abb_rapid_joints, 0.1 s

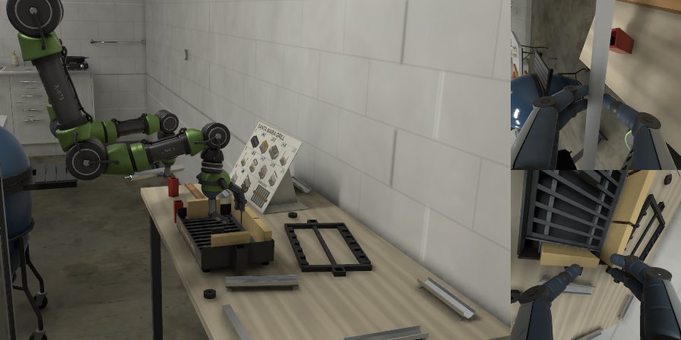R joints 2 9 95 -9 -111 -28, 572 -230 168, 48 13 -87, 78 39 49, 42, tips 0 -30 145, 12 29 146, -12 29 146. L joints 12 4 92 -3 -90 101, 460 407 127, -19 65 -74, 35 -65 -67, 13, tips 0 15 144, 12 -15 146, -12 -15 146. Torso joints 794. Base. Camera 134 -1739 728, 31 91 -26, 95 -31 2
T_ROB_R: MoveAbsJ [1.6,9.2,94.6,-9.4,-111.2,-27.8], vmax, fine, tool0;
T_ROB_R: g_MoveTo 41.9;
T_ROB_R: Set_thumb [0.0,-30.2,145.0];
T_ROB_R: Set_index [11.5,28.8,146.4];
T_ROB_R: Set_middle [-11.5,28.7,146.3];
T_ROB_L: MoveAbsJ [12.4,3.5,92.0,-3.3,-90.2,100.5], vmax, fine, tool0;
T_ROB_L: g_MoveTo 13.4;
T_ROB_L: Set_thumb [0.0,15.0,143.9];
T_ROB_L: Set_index [11.5,-15.5,146.1];
T_ROB_L: Set_middle [-11.5,-15.5,145.7];
Set_torso [794.4];
Set_base [0.0,0.0,0.0];

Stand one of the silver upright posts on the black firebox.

T_ROB_R: MoveAbsJ [6.8,8.4,95.6,-5.2,-110.6,-18.9], vmax, fine, tool0;
T_ROB_R: Set_thumb [0.0,-30.3,144.9];
T_ROB_R: Set_index [11.5,28.9,146.3];
T_ROB_R: Set_middle [-11.5,28.8,146.2];
T_ROB_L: MoveAbsJ [8.6,4.0,90.9,-8.1,-94.8,92.4], vmax, fine, tool0;
T_ROB_L: g_MoveTo 0.1;
T_ROB_L: Set_thumb [0.0,-14.1,127.8];
T_ROB_L: Set_index [11.5,10.5,133.2];
T_ROB_L: Set_middle [-11.5,9.4,133.7];
Set_base [0.1,-0.2,0.0];
